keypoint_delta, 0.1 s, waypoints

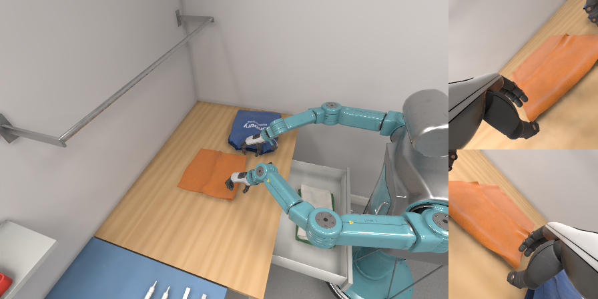R 87 877 870, -10 99 3, -95 -10 28, 44, tips 15 17 124, 21 76 125, 4 77 125. L 11 877 645, -9 99 4, 92 10 -39, 44, tips 15 -18 124, 21 -76 126, 4 -76 125. Base. Camera 1730, -4 69 72, 100 6 0

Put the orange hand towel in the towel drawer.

R495503501500500500500500501t500500500i500500500m500499500 L497503501503500499495500502t500500500i500500500m500500500 B500500500
